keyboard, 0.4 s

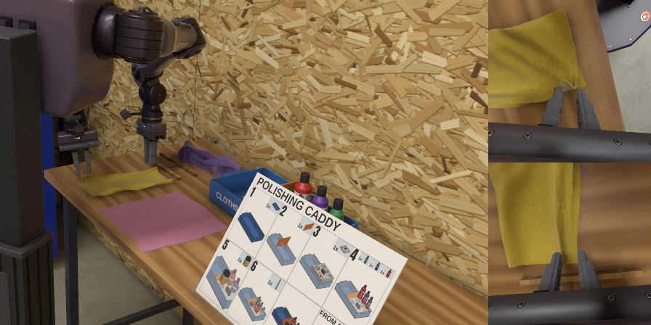R -227 804 1861, 1 99 -17, -56 14 82, 21. L -407 805 1746, 16 99 -6, -95 13 -27, 19. Base. Camera 846, 3 39 92, 100 -8 0

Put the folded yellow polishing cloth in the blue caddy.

R> d4 r14 s10 i2 e4 j1 L> a2 r14 w4 k1 q14 j2 z3
